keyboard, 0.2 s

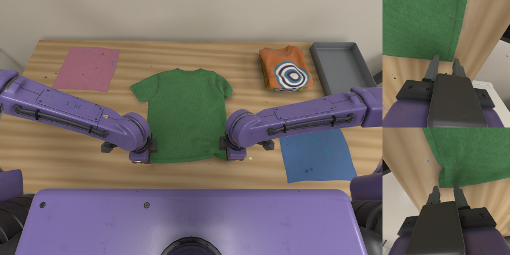R 130 612 177, 0 100 0, 1 0 100, 36. L -148 612 168, 0 100 0, -1 0 -100, 36. Base. Head 0 66. Camera 654, 0 91 41, 100 0 0

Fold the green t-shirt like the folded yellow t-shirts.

R> d1 f11 s1 L> a1 f11 s1
